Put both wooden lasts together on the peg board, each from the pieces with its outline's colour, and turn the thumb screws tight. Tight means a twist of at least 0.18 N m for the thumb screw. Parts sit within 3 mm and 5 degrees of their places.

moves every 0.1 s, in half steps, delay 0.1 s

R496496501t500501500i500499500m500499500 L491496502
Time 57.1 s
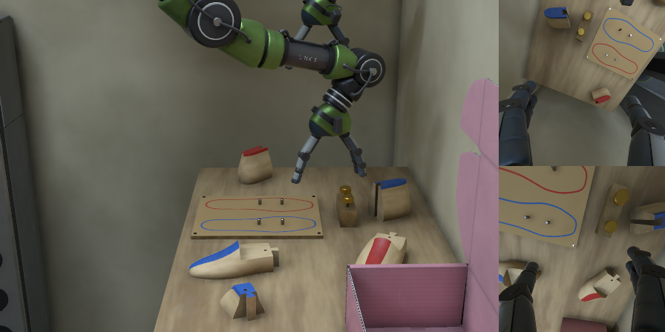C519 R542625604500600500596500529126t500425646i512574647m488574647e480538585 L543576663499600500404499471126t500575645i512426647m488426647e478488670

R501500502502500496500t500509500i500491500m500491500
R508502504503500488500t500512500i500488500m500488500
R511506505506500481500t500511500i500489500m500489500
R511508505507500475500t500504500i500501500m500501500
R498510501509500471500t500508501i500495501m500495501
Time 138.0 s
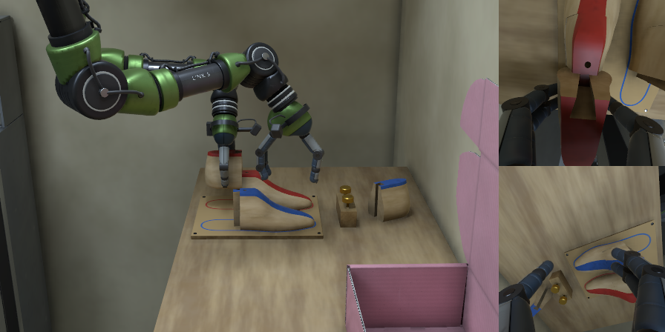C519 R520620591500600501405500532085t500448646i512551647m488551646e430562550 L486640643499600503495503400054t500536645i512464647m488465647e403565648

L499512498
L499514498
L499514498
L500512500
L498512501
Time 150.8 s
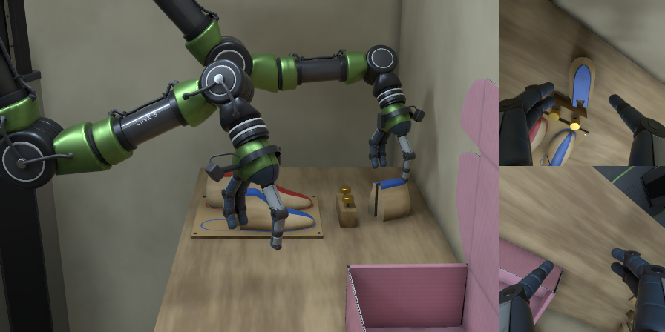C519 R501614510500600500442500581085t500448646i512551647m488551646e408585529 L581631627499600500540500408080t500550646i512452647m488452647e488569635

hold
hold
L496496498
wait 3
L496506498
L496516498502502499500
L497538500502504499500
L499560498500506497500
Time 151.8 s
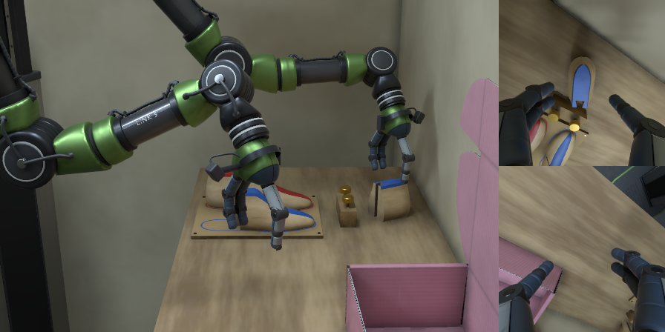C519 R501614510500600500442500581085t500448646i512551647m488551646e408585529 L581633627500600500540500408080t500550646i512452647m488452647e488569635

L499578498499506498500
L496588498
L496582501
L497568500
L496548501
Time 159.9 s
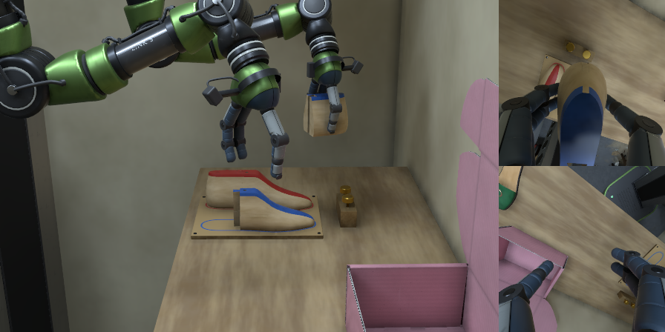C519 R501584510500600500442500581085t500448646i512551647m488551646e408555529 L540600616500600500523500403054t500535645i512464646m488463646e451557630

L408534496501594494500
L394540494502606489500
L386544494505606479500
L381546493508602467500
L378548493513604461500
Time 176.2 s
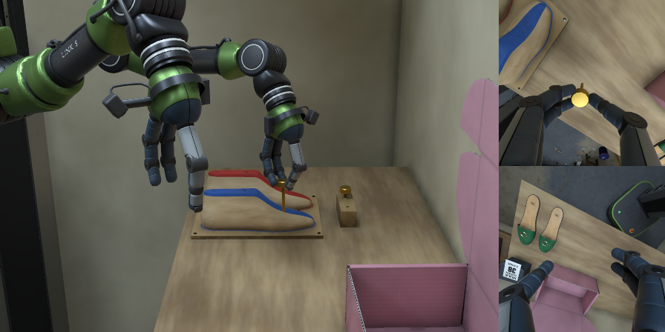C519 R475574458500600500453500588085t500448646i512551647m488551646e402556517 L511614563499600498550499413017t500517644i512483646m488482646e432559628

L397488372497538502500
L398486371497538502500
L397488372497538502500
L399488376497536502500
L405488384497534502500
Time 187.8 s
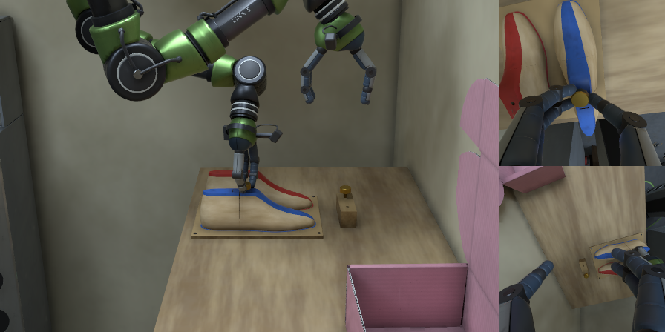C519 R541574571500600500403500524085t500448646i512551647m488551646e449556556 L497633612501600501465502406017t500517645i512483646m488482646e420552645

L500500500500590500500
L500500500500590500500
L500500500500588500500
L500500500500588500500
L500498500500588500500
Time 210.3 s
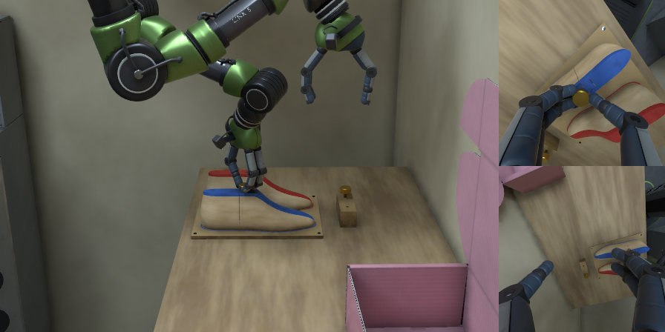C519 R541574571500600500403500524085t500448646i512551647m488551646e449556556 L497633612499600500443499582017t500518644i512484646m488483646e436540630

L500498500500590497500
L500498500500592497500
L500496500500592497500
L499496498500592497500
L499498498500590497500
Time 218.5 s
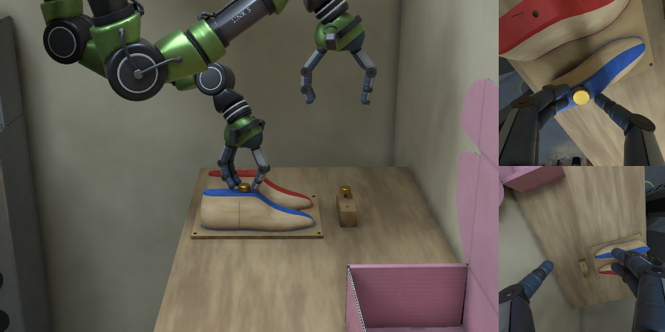C519 R541574571500600500403500524085t500448646i512551647m488551646e449556556 L496633612500600499581499442035t500527645i512474647m488474647e402557647

Lt500489500i500511500
Lt500496499i500504499m500504499
L497500502500518500500t500491496i500507497m500507497
L497502502500546500500t500485493i500512495m500512495
L498500501500570500500t500484493i500512495m500512495
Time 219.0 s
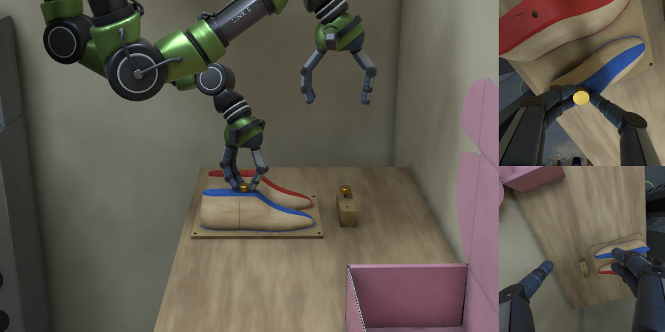C519 R541574571500600500403500524085t500448646i512551647m488551646e449556556 L496633612500600499580499440019t500520646i512483647m488483647e402557647

L498500501500584500500t500483493i500513495m500513495
L497498500499588498500
L498498501497590500500
L498498501497590500500
L498498501498590501500
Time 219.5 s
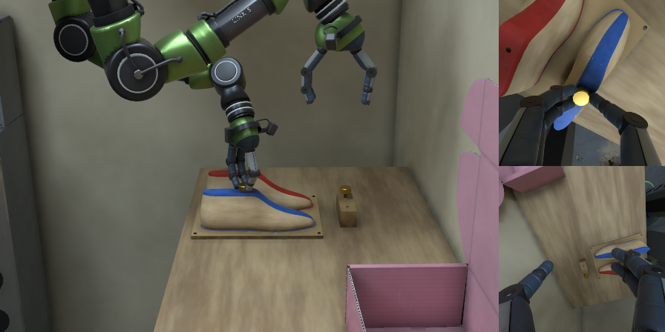C519 R541574571500600500403500524085t500448646i512551647m488551646e449556556 L496633613500600500538500407017t500519645i512484646m488484646e408556647

L497498500500592500500
L498498501500592500500
L498498501498590501500
L498498501498590501500
L498498501498590501500
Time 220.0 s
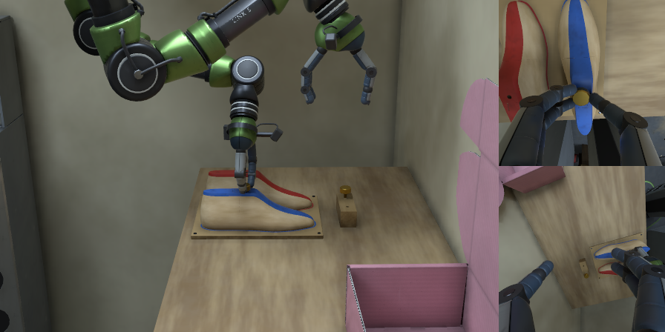C519 R541574571500600500403500524085t500448646i512551647m488551646e449556556 L497633613500600500475500403017t500519645i512484646m488484646e420552645

L498498501500590500500
L500498500501590502500
L500498500501590502500
L500498500501590502500
L498496501500590500500
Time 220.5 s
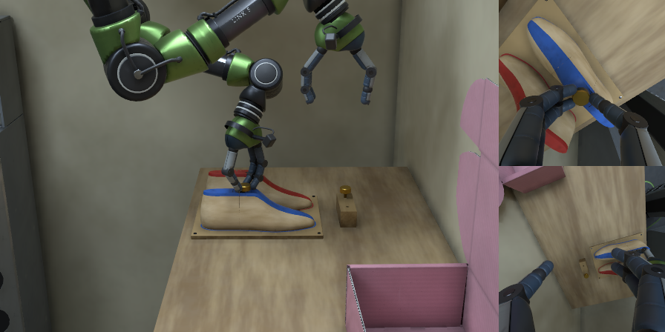C519 R541574571500600500403500524085t500448646i512551647m488551646e449556556 L497633613499600500422499437017t500518645i512484646m488484646e432545641

L498496501500590500500
L497498500500592500500
L499498498501592502500
L499498498503592500500
L500496500502590499500
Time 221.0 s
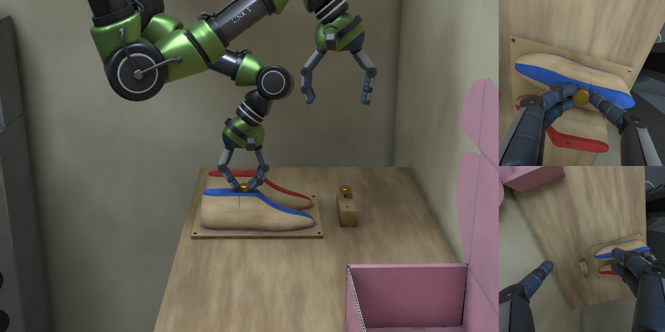C519 R541574571500600500403500524085t500448646i512551647m488551646e449556556 L497633613499600500400499502017t500519645i512484646m488484646e441538634

L498496501502590499500
L498498501500590500500
L499498498502590499500
L499498498502590499500
L499496498502592499500
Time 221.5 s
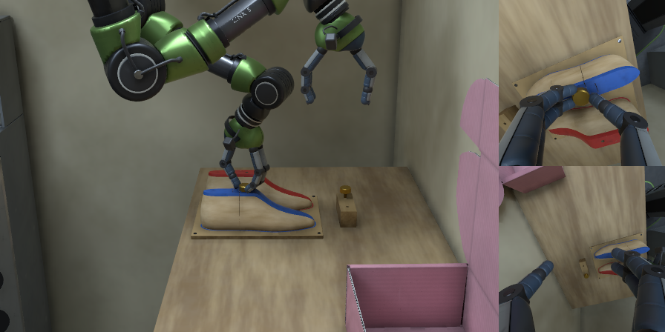C519 R541574570500600500403500524085t500448646i512551647m488551646e449556556 L497633613499600500417499556017t500519645i512484646m488484646e439538631

L499496498502592499500
L499498498502592499500
L497498500502590499500
L497498500500590497500
L498498501500592497500
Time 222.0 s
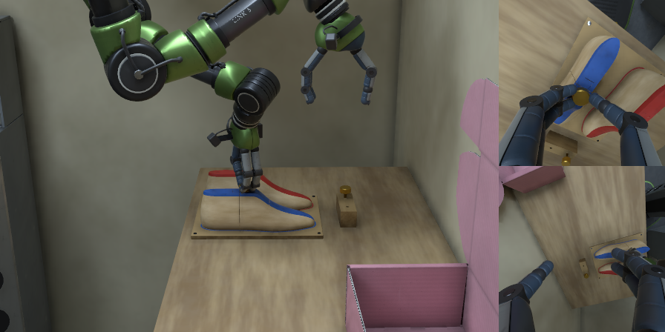C519 R541574571500600500403499524085t500448646i512551647m488551646e449556556 L497633612499600501472499596017t500518645i512484646m488484646e428545631

L498498501500592497500
L497498500500592497500
L497498500500590497500
L497498500500590497500
L497498500500592497500
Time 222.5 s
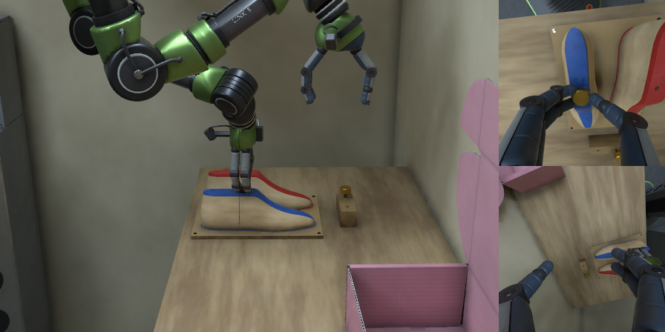C519 R541574571500600500403499524085t500448646i512551647m488551646e449556556 L497633612500600500529500596017t500518645i512484646m488484646e419551634

L497498500499592498500
L497498500499592498500
L497498500499590498500
L497498500500590497500
L497498500500590497500
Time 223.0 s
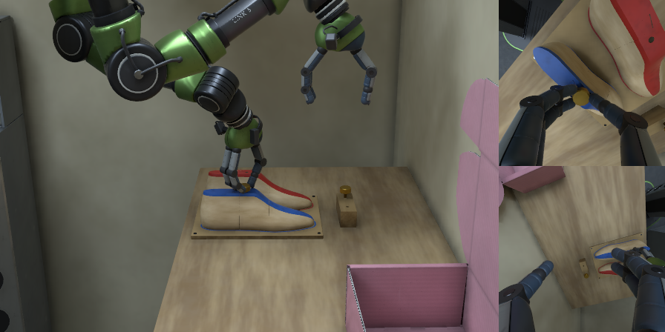C519 R541574571500600500403499524085t500448646i512551647m488551646e449556556 L497633612500600500580500559017t500518645i512484646m488484646e408555640

L497498500499590498500
L498496501498574497500
L498496501498546497500
hold
hold
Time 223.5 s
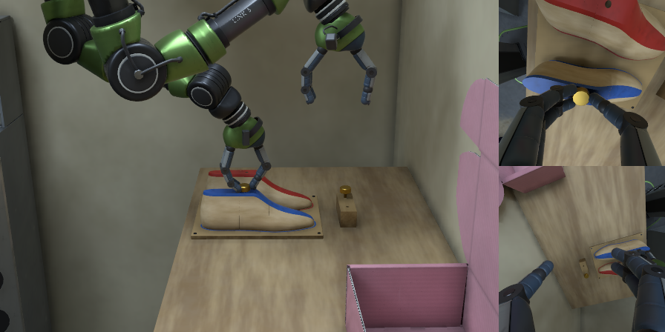C519 R541574571500600500403499524085t500448646i512551647m488551646e449556556 L497633612500600500600500509017t500518645i512484646m488484646e402557645

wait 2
Lt500488496i500509497m500509497
Lt500497499i500503499m500503499
Lt500501500i500499500m500499500
Lt500502500i500498500m500498500
Lt500503500i500497500m500497500
Lt500504500i500495500m500495500
Lt500507500i500491500m500492500
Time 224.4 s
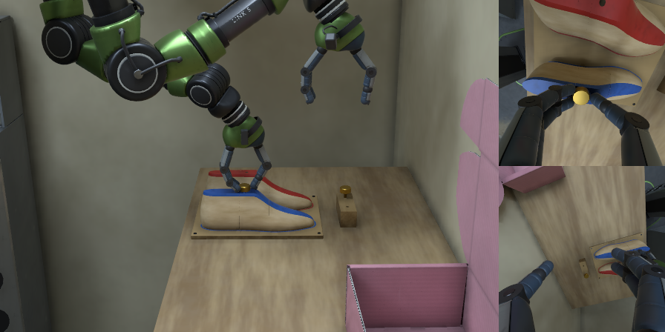C519 R541574571500600500403500524085t500448646i512551647m488551646e449556556 L497633612501600499600499506022t500521645i512482647m488482647e401557645

Lt500505500i500493500
hold
hold
hold
L496494501
L496488501500490500500
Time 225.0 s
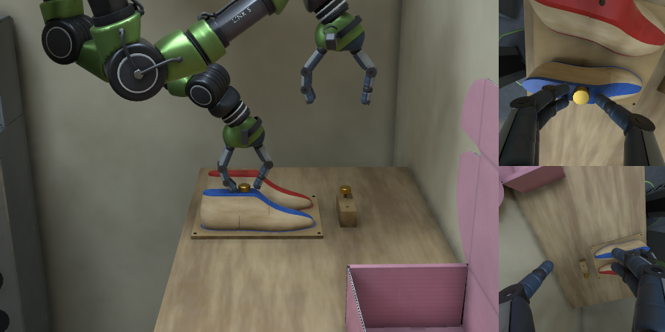C519 R541574571500600500403500524085t500448646i512551647m488551646e449556556 L497633612501600499600499506036t500527645i512474647m488474647e402557645

L496486501500454500500
L497486500500414500500
L500490500500382500500
L502494499502366499500
L503496500502360499500
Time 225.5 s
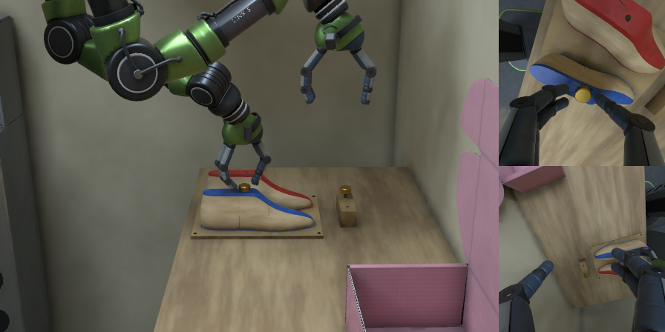C519 R541574571500600500403500524085t500448646i512551647m488551646e449556556 L496631612500600499591500542037t500527645i512473647m488474647e404556643

L502496499503358500500
L500496500503358500500
L498496501503358500500
L497496502501358502500
L498496504501358502500
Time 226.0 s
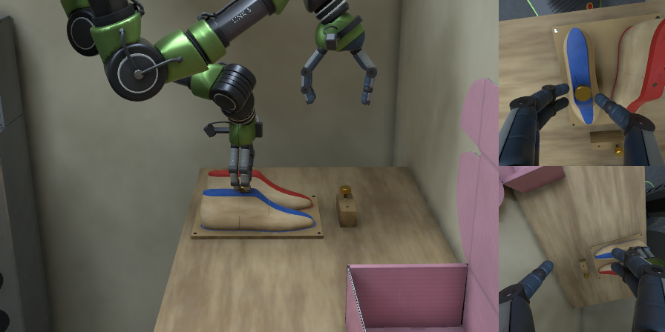C519 R541574570500600500403500524085t500448646i512551647m488551646e449556556 L497631612502600500504500600037t500527645i512473647m488474647e424548632

L498496504501358504500
L497496502501360504500
L495496504500360503500
L495496504500358503500
L495496504500358503500
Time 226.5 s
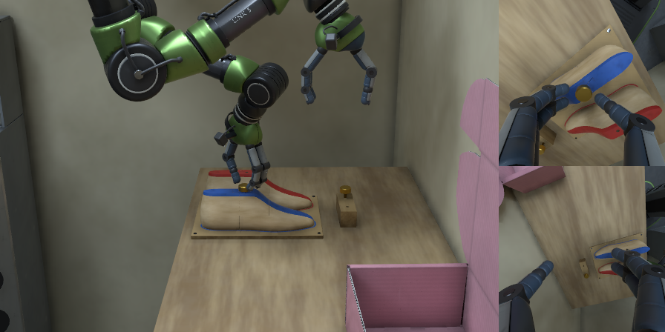C519 R541574570500600500403500524085t500448646i512551647m488551646e449556556 L497631612501600501425500566037t500527645i512473647m488474647e436541631

L497498502498358501500
L497498502498358501500
L497498502498358501500
L494498502498358501500
L496498501497358500500
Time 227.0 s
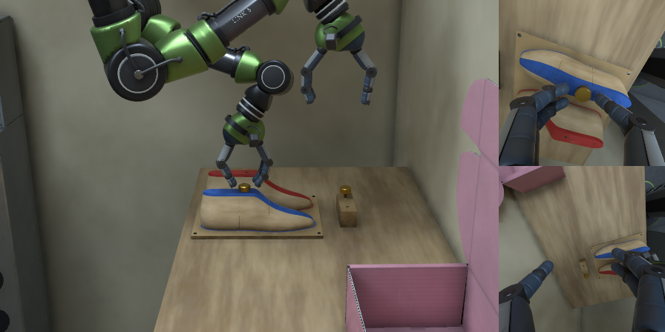C519 R541574571500600500403500524085t500448646i512551647m488551646e449556556 L497631613500600502404500472037t500527645i512473647m488474647e436542638

L496498501497358500500
L496498501497358500500
L496498501497358500500
L496498501498358497500
L496498501498358497500
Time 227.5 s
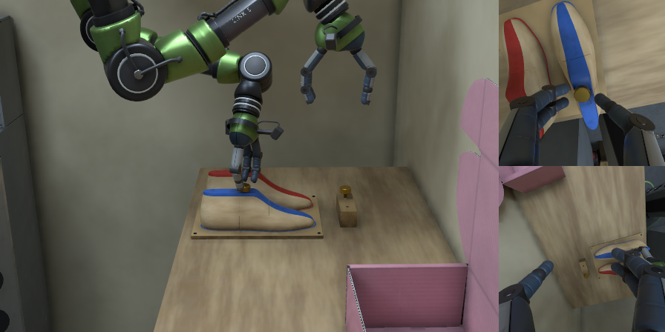C519 R541574571500600500403499524085t500448646i512551647m488551646e449556556 L497631613498600501472500404037t500527645i512473647m488474647e421551645

L497498500498360497500
L497500500499364496500
L499504498499372496500
L500506497499402496500
L500510497499442496500
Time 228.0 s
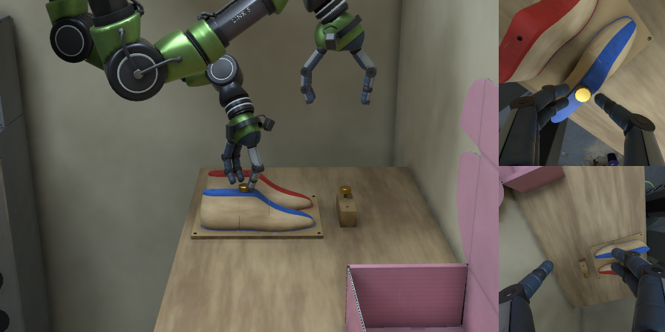C519 R541574571500600500403500524085t500448646i512551647m488551646e449556556 L496631613498600500564501423037t500527645i512473647m488474647e404557647

hold
L498506501
L498502501
hold
hold
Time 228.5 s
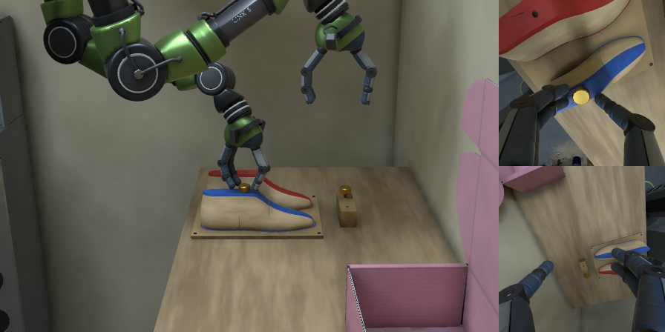C519 R541574571500600500403500524085t500448646i512551647m488551646e449556556 L496633612500600499581499442037t500527645i512473647m488474647e402557647

hold
hold
hold
L498500501
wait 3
L498498501t500495500i500506500m500506500
Lt500488500i500512500m500512500
Li500512500m500512500
L500498500500504500500t500497499i500503499m500503499
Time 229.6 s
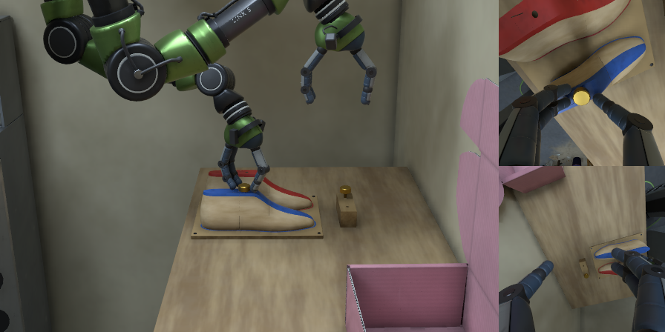C519 R541574571500600500403500524085t500448646i512551647m488551646e449556556 L496633613500600499581499441027t500523645i512478647m488478647e402557647

L498500501500528500500t500491496i500506497m500507497
L498500501500556500500t500482491i500512494m500513494
L498498501500576500500t500477489i500516493m500517493
L498498501499586498500m500517493
L498496501497588500500t500478490i500516494m500518493
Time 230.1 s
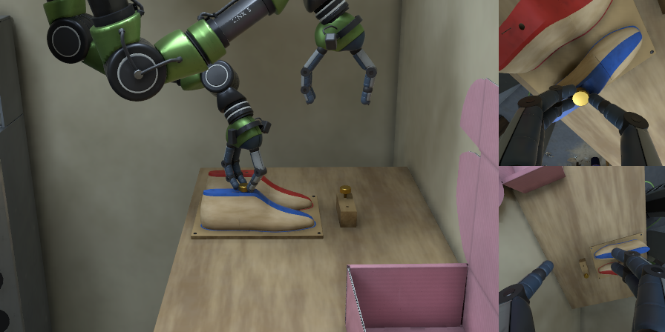C519 R541574570500600500403500524085t500448646i512551647m488551646e449556556 L497633613499600500560500420017t500517644i512484645m488483646e406556647

L497496500497590500500
L498496501498590501500
L499498498500590500500
L500498500500590500500
L500498500498590501500
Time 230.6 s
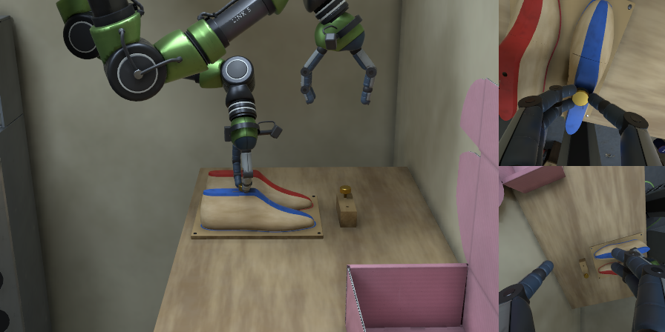C519 R541574571500600500403500524085t500448646i512551647m488551646e449556556 L497633613500600500501500400016t500517644i512484645m488483646e416553646

L498496501498590501500
L498496501498590501500
L498496501500590500500
L498496501500590500500
L498496501500590500500
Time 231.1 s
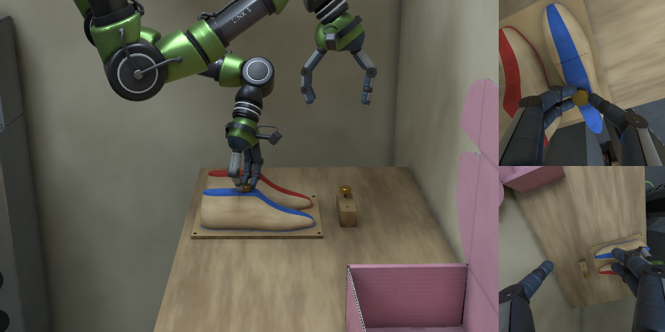C519 R541574571500600500403500524085t500448646i512551647m488551646e449556556 L497633613500600500442500419016t500517644i512484645m488483646e428548643

L500496500501590502500
L500496500501592502500
L501496502501590502500
L500496500500590500500
L500496500500590500500
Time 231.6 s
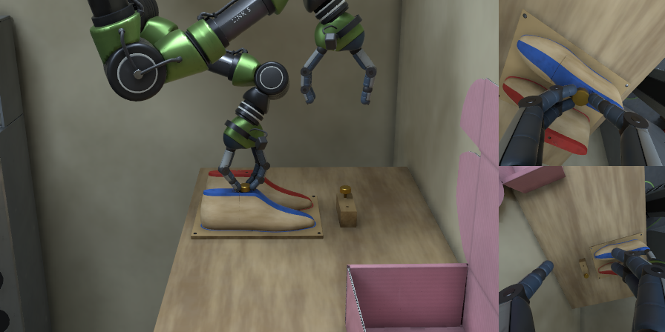C519 R541574571500600500403500524085t500448646i512551647m488551646e449556556 L497633613499600500407499464016t500517644i512484645m488484646e437542639

L500496500500590500500
L500496500502592499500
L500496500502592499500
L500496500502592499500
L503496500502590499500
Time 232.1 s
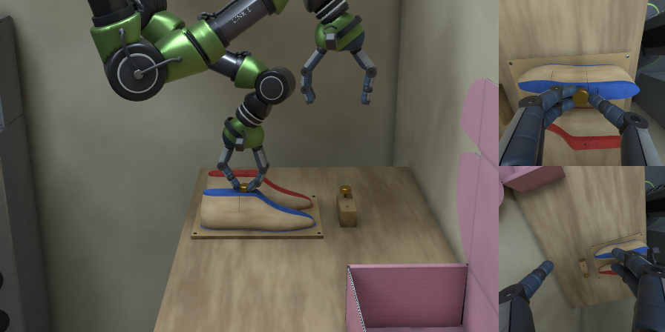C519 R541574571500600500403500524085t500448646i512551647m488551646e449556556 L497633612499600500403499526016t500517644i512484645m488484646e441538633

L501498502502590499500
L501498502502590499500
L500498500502590499500
L502496499503592498500
L500496500502588496500
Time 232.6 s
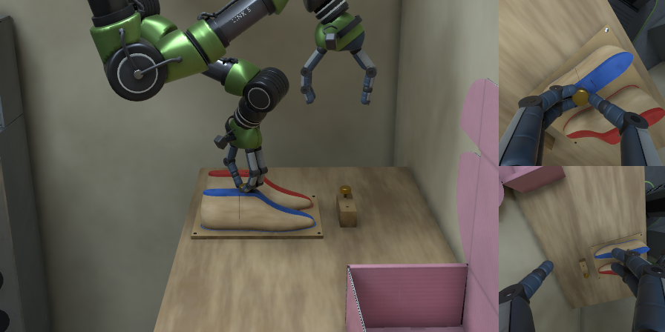C519 R541574571500600500403500524085t500448646i512551647m488551646e449556556 L497633612499600500438499578016t500517644i512484645m488484646e436540630

L500496500500572497500
L500498500500554497500
L498498501500480500500
hold
hold
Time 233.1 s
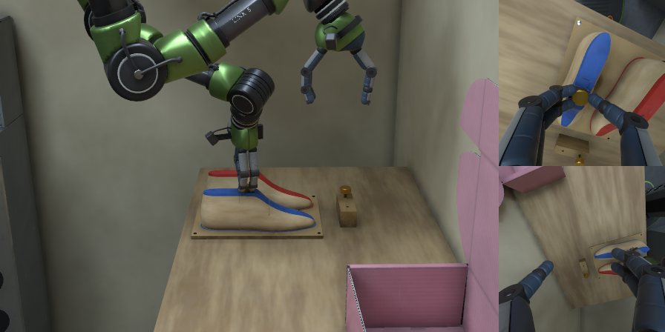C519 R541574571500600500403500524085t500448646i512551647m488551646e449556556 L497633612499600500468500595016t500517644i512484645m488484646e431543630

L498498501
hold
L498498501500504500500
L497498500500512500500
L497498500500520500500
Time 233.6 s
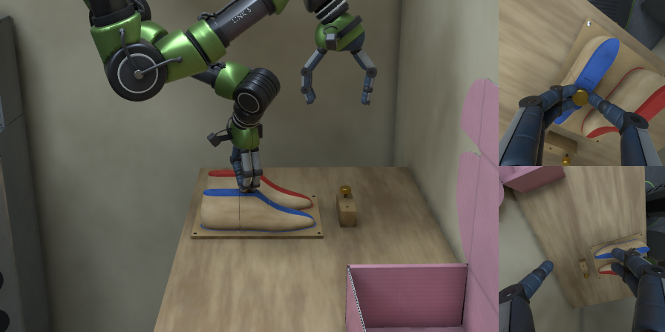C519 R541574570500600500403500524085t500448646i512551647m488551646e449556556 L497633612499600500462499592016t500517644i512484645m488483646e432543630

L496498501500526500500
L496498501500528500500t500481492i500514495m500516493
L496498501502528499500t500480492i500515494m500517493
L497498500502530499500t500479491i500516493m500518492
L497498500500530500500
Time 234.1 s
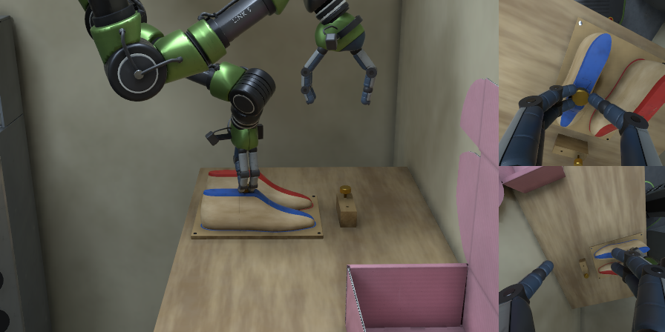C519 R541574571500600500403499524085t500448646i512551647m488551646e449556556 L497633612499600500476499597016t500517644i512484646m488484646e429545631

L497498500500528500500
L497498500500522500500
L497498500499516498500
L497498500499514498500
L497498500500512500500
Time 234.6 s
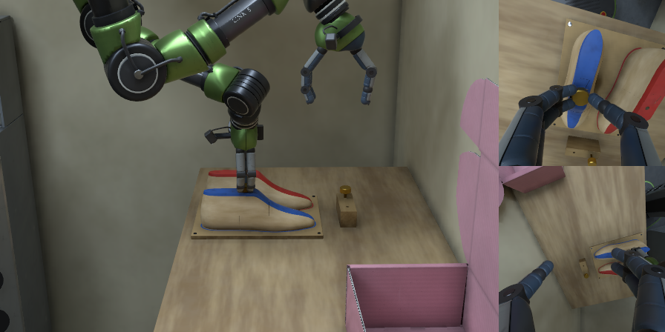C519 R541574571500600500403500524085t500448646i512551647m488551646e449556556 L497633613499600501492499600016t500518644i512484645m488484645e426547631

L497498500500512500500
L496498498500510500500
L494498499
hold
L496498501
